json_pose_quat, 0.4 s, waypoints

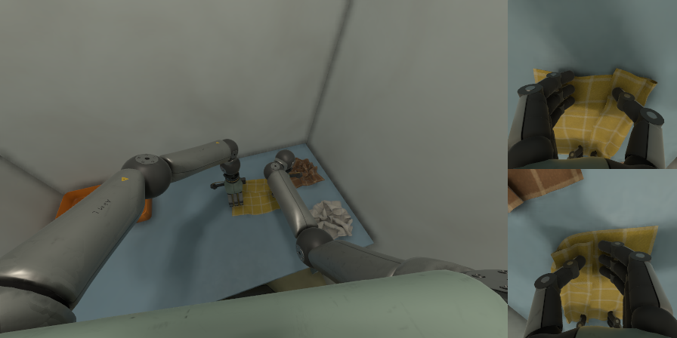R 588 -178 823, 4 2 -100, -100 -5 -4, 19, tips 0 -19 145, 23 17 147, 0 17 147, -23 18 147. L 578 24 818, -1 -1 -100, 100 5 -1, 58, tips 0 40 145, 23 -35 146, 0 -35 147, -23 -36 147. Base. Head -7 52. Camera 131 -9 1590, 61 -7 -79, -12 -99 0
{"right": {"position": [0.588, -0.178, 0.823], "rotation": [0.023, -0.726, 0.687, -0.007], "gripper": 0.019, "thumb": [0.000, -0.019, 0.145], "index": [0.023, 0.017, 0.147], "middle": [0.000, 0.017, 0.147], "ring": [-0.023, 0.018, 0.147]}, "left": {"position": [0.578, 0.024, 0.818], "rotation": [0.002, -0.691, -0.723, 0.007], "gripper": 0.058, "thumb": [0.000, 0.040, 0.145], "index": [0.023, -0.035, 0.146], "middle": [0.000, -0.035, 0.147], "ring": [-0.023, -0.036, 0.147]}, "base": [0.000, 0.000, 0.000], "head": [-0.119, 0.902]}

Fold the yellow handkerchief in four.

{"right": {"position": [0.589, -0.179, 0.821], "rotation": [0.023, -0.726, 0.687, -0.008], "middle": [0.000, 0.017, 0.146]}, "left": {"position": [0.577, 0.025, 0.816], "rotation": [0.005, -0.691, -0.723, 0.011], "gripper": 0.056, "thumb": [0.000, 0.039, 0.145], "ring": [-0.023, -0.035, 0.147]}, "head": [-0.117, 0.901]}
